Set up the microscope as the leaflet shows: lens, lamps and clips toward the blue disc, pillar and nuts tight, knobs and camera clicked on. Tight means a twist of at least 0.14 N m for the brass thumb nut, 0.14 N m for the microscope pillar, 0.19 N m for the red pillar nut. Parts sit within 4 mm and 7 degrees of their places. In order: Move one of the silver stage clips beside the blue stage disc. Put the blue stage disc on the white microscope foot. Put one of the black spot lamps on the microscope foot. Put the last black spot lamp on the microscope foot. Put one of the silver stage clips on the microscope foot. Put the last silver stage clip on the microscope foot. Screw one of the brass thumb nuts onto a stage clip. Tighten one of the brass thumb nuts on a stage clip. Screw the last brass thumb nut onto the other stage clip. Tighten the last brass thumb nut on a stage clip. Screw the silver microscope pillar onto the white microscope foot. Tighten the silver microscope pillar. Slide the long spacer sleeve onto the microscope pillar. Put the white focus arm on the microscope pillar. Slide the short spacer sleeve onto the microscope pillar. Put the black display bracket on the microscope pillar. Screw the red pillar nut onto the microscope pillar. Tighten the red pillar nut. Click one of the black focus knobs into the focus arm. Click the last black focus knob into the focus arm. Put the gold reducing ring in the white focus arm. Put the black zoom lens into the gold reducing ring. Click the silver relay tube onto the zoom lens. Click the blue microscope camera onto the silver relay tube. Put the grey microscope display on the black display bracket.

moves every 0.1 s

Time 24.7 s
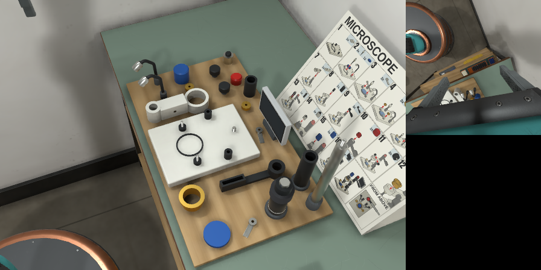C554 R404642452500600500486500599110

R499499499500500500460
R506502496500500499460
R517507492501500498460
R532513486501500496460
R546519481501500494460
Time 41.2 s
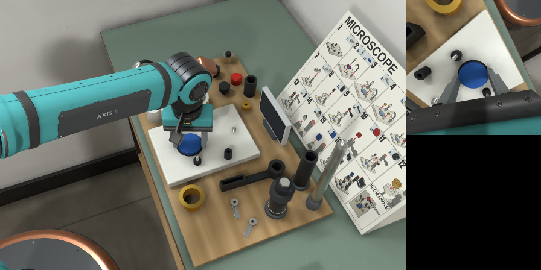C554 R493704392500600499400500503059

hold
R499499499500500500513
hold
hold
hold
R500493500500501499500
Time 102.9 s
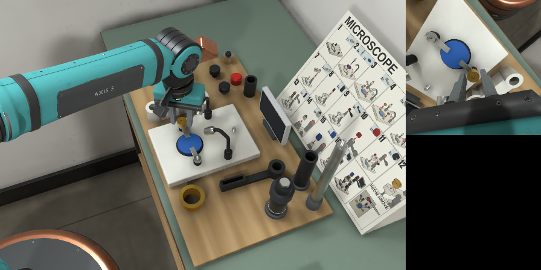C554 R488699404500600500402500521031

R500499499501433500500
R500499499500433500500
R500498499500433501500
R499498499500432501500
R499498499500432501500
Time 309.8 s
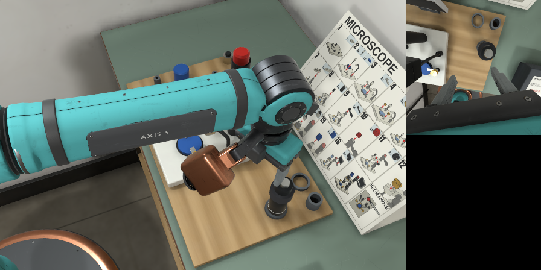C554 R529669353500600501571501429075

R536518493499513500500
R525514499499510500500
R513507501499506499500
hold
hold
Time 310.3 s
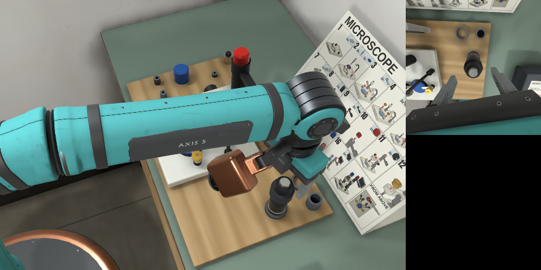C554 R542675351500600500559500419075

hold
R499509500500500500487
R499518500
R499527499
R499529499
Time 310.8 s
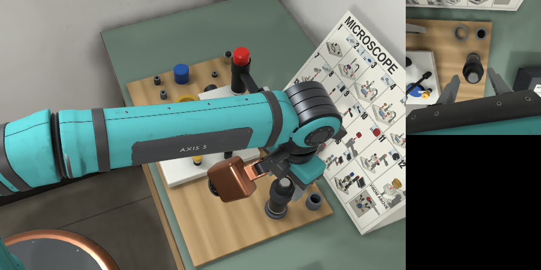C554 R542681351500600500559500419062

R498526499
R499520500
R499512500
hold
hold
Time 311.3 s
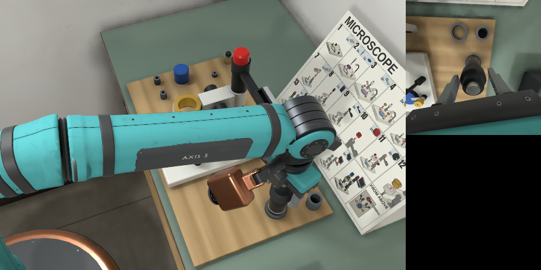C554 R542689351500600500559500419062

hold
R499499499500500500460
R499499500500500500460
R499499500500500500460
R499499500500500500490
R498492499501500500490
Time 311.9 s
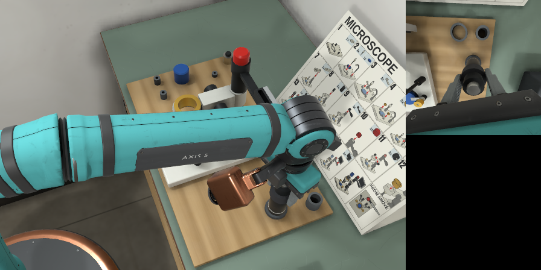C554 R542689351500600500559500419049

R498480499501499500490
R494463499501494499500
R489448499500487499500
R481439501500482499500
R474437507500481500500
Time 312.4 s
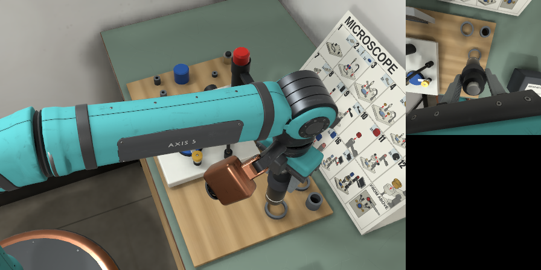C554 R538672351501600500570500429049

R467441515500484500500
R462449524500488500500
R458456531500492500500
R455464537500495500500
R453468541
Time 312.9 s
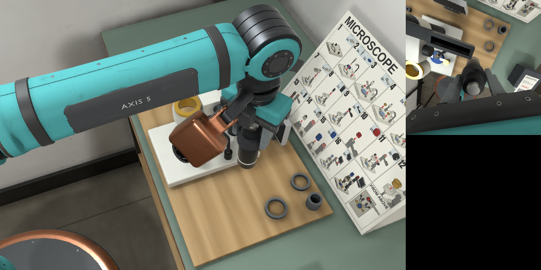C554 R521652362501600500580499440049

R452471543
R452473544
R452475544501499500500
R454481544501498500500
R457489544501496501500
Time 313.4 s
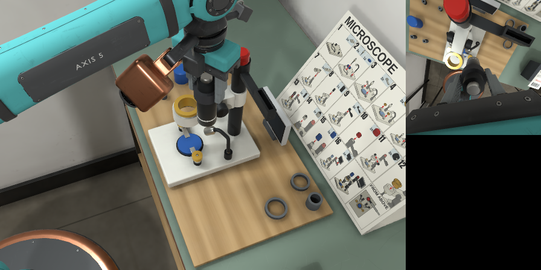C554 R501642381501600500581499442049

R464498539501495501500
R475503531500495501500
R484504519500496500500
hold
R497501503
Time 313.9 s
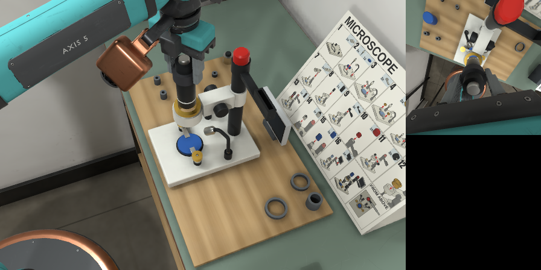C554 R492643392501600500585499447049

R499499500
hold
hold
R499500499
R500501499
R500502499499500500500
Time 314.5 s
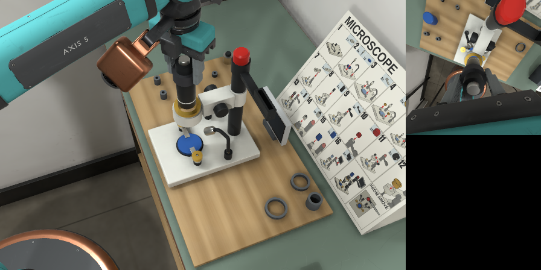C554 R493643392501600500585499447049

R500502499
R499503499
R499503499
R499502499
hold
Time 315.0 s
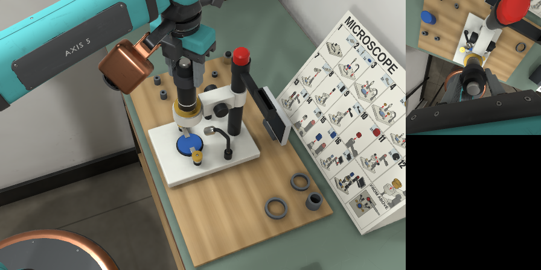C554 R493645392501600499585499447049

hold
hold
R499505499
R499513499
R499521499
R499524499
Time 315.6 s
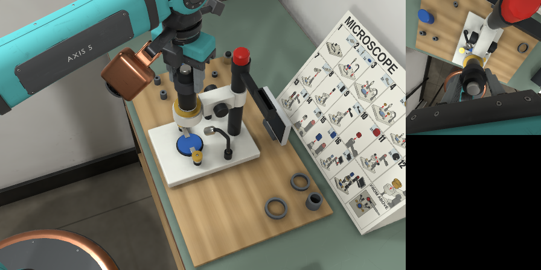C554 R493651392501600499585499447049

R499525499
R499526499
R499524499
R499522499
R499517499
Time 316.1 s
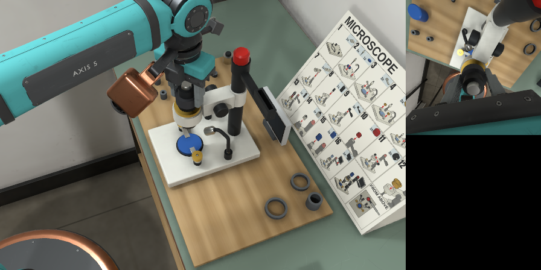C554 R493661392501600499585499447049

R499512499
hold
hold
hold
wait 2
R499499499500500500513
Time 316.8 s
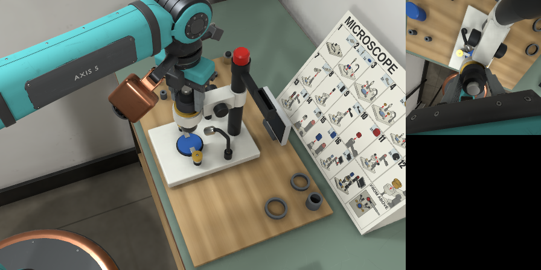C554 R493665392501600499585499447049

hold
hold
hold
R500497499
R499487499
R500476501
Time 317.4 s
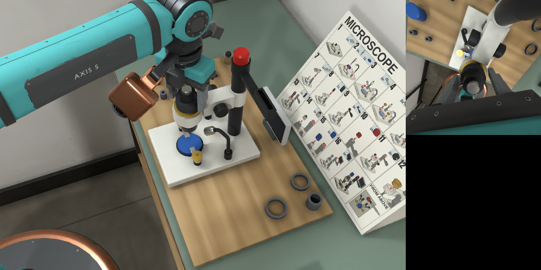C554 R493663392501600499585499447062

R503469511
R507471523501499500500
R513487539501498500500
R517504550500497500500
R520517557500497500500
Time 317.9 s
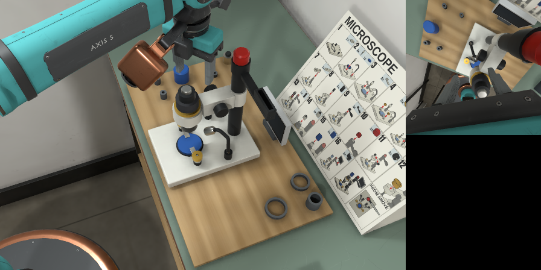C554 R498656406501600499586499449062

R520521560500497500492
R520522560501497500500
R520522559501497500500
R520522559
R520521559501498500500
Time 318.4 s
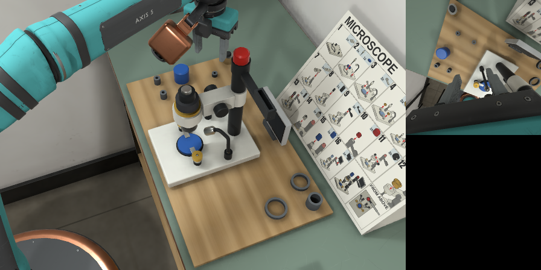C554 R507666432500600499588499452054

R520521559501497500500
R520521559501497500500
R520523558501497500500
R519526557501497500500
R518533552501497500500
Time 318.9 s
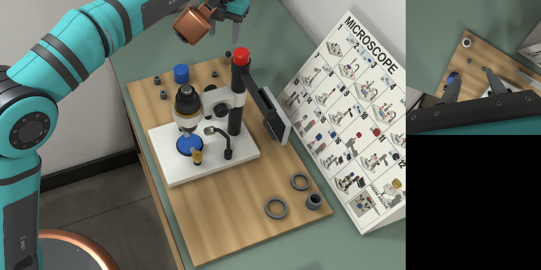C554 R516677458500600499590500456054

R516540545
R512547534501498500500
R507549522501498500500
R503541511
R501529504
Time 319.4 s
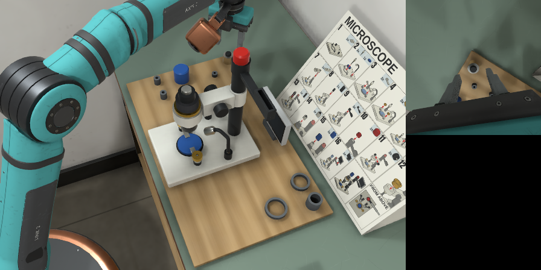C554 R520696470500600500591500459054

R500514500
R500506499
R499500499
hold
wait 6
R500504498500500500488
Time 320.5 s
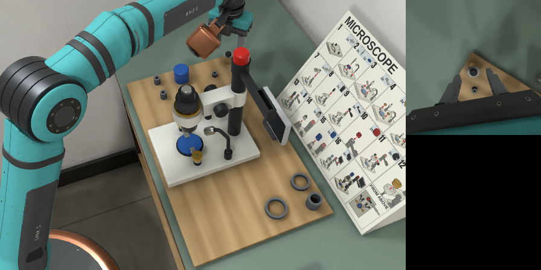C554 R520699471500600500591500459054

R500511498
R500519498
R499521499
R499518499
R499513499
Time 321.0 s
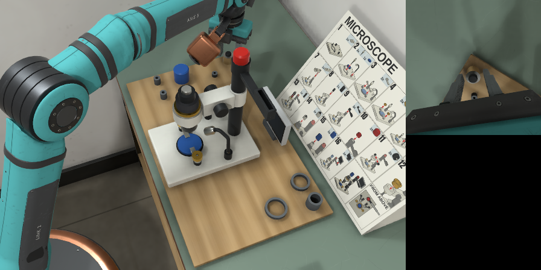C554 R520707470500600500591500459042

R499507499
hold
hold
R499498499500500499460
R499498499500500499460
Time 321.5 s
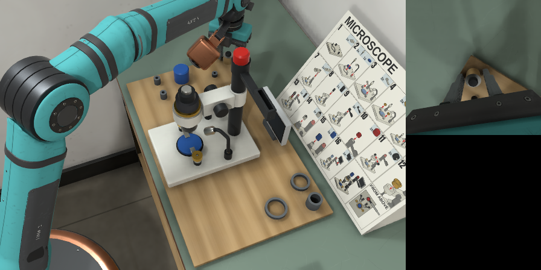C554 R520709470500600500591500459032

R499498499500500500468
hold
R500497499
R499486499
R499473498
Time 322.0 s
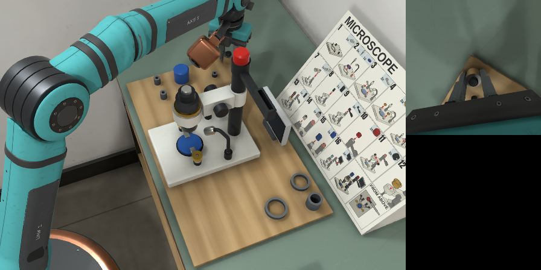C554 R520709470500600500591500459029

R497456493
R494445485500501499500
R490441474500502499500
R487444464500503500500
R484452455500503500500
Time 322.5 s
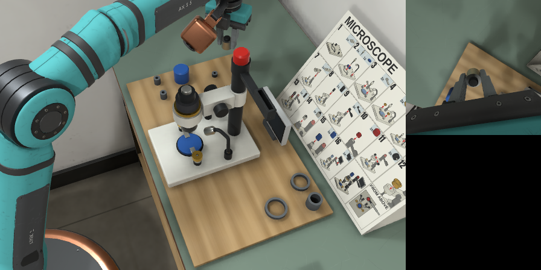C554 R517687463501600500590499457029

R482459449500503500500
R479464445500502500500
R479466444500502500500
R480467443500502500500
R480467443500503500500
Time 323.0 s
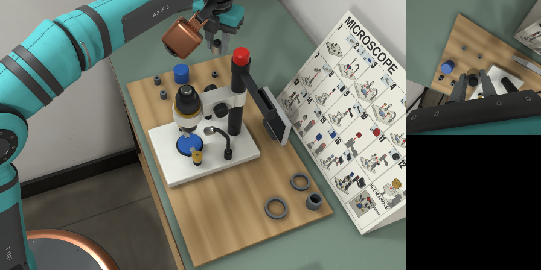C554 R510671440501600501589500454029

R479467443
R479467443499503500500
R479467443499503500500
R479467442
R479467443500502500500
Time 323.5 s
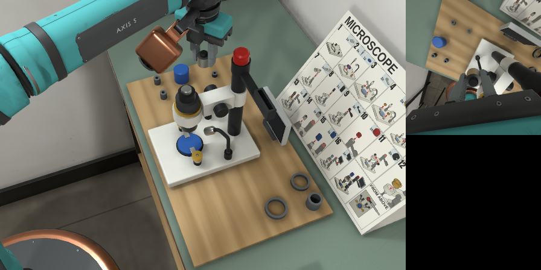C554 R501658416501600500587500450029

R479468443500503500500
R481471446
R482476450499503500500
R487490464
R492503479
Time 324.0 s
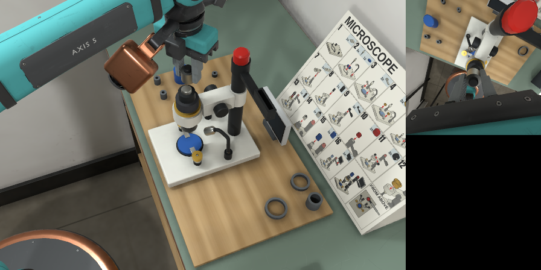C554 R494647395501600501585500447029

R497508491
hold
hold
hold
R498501499
R498503500
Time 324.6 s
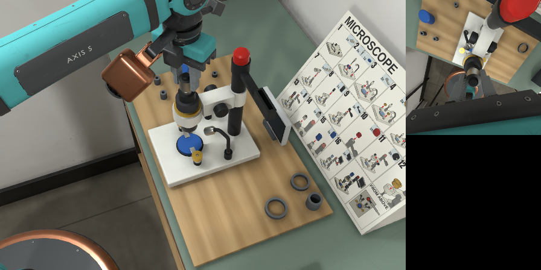C554 R493650392501600500585499447029

R498503500
R498503499
R499503499
R499504499
hold
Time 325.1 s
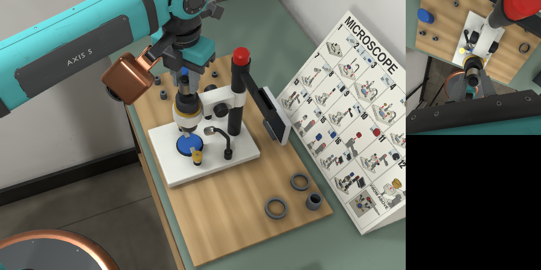C554 R492652392501600500585499447029

hold
hold
hold
R499501499
R499504499
R499506499
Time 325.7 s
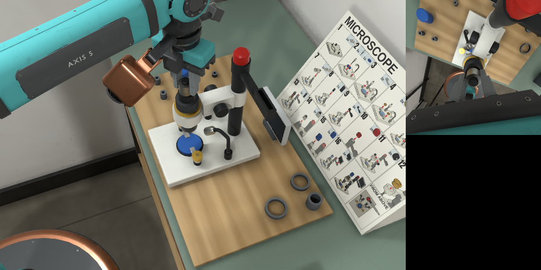C554 R492653392501600500585499447029

R499507499
R499509499
R499510499
R499510499
R499509499499500501500
R499506499
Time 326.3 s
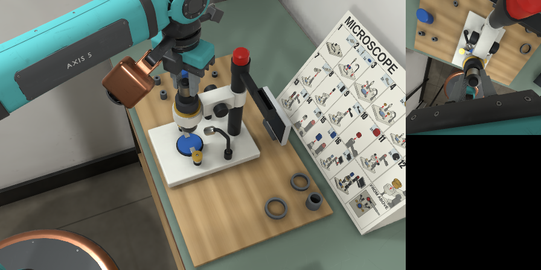C554 R492653392501600500585499447029

R499502499
R499498499
R499495499
hold
hold
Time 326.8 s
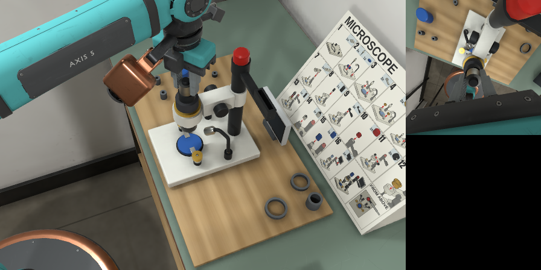C554 R493653392500600499585500447029

hold
hold
hold
R499500499
R499501499
R499501499
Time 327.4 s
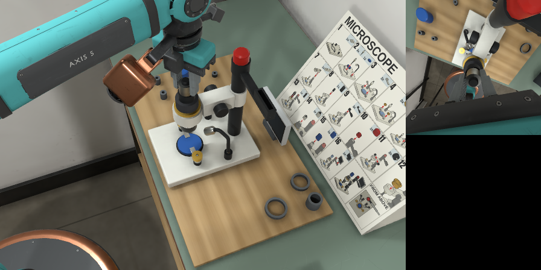C554 R493653392500600499585500447029

R499500499500500500513
hold
hold
hold
R499497499500500500526
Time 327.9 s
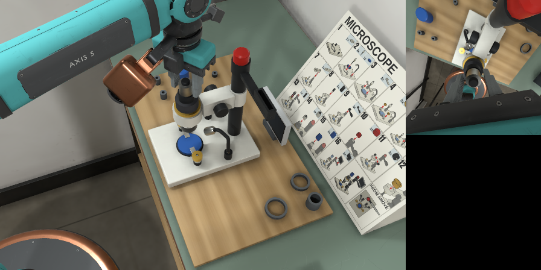C554 R493653392500600499585500447052

R499487499
R499477501
R498474513500498500500
R496480527500496500500
R495496543500495500500
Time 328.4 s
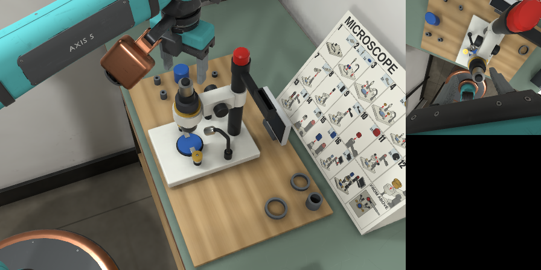C554 R492646398500600499586500449068

R494512552501494500500
R493523557501494500500
R492527559501494500500
R492527559501494500500
R493527559501494500500
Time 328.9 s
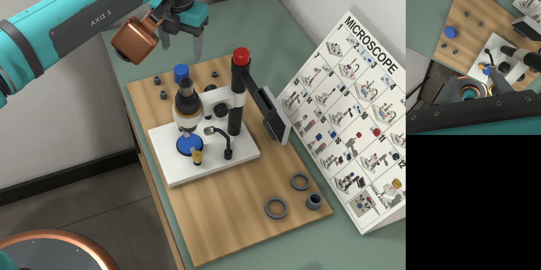C554 R489656423500600499590500457068

R493528558501494500500
R493531556501494500500
R493537552501494500500
R494543546501494500500
R495550537501494500500
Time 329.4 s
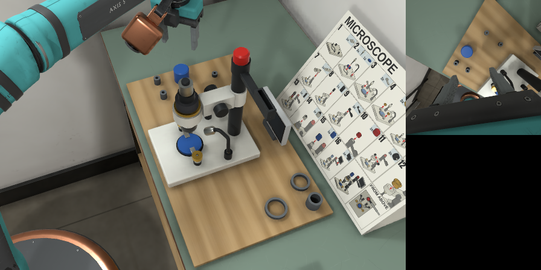C554 R487672446500600500594500465068

R496555528501495500500
R497557518501496500500
R498553510500496500500
R499542503
R499529500500498500500
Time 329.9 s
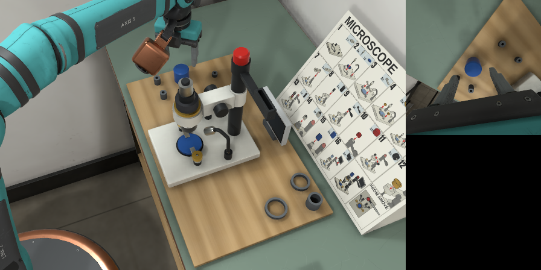C554 R486695453500600500596500471068

R499515499
hold
hold
hold
R499505499500500500488
R500512499
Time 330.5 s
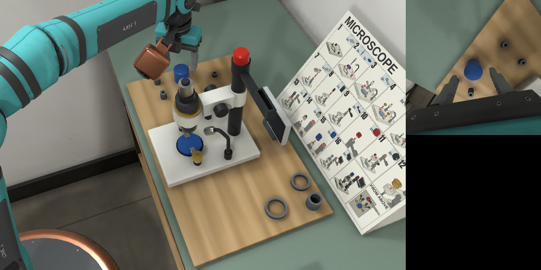C554 R486698453500600500596500471065

R500519499
R500521499
R499518499
R499514499
R499507499
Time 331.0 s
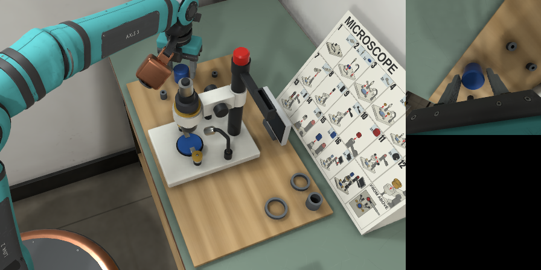C554 R486706453500600500596500471056

hold
hold
R499499499500500500460
R499499499500500500460
R499499499500500500460
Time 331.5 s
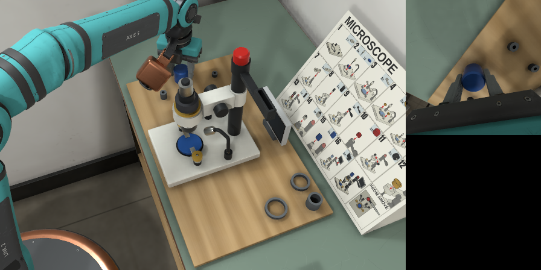C554 R486707453500600500596500471043

R499499499500500500490
R499497499500500500490
R499487499500500500490
R499473499500501500500
R499455499501502500500
R500441499501503500500
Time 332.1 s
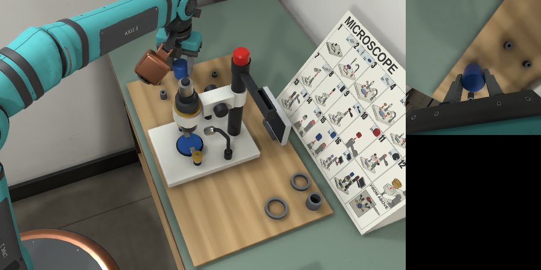C554 R486700453500600500596500470043

R500434499501503500500
R499432499500503500500
R499432496500503500500
R500433491500504499500
R501435481500504499500
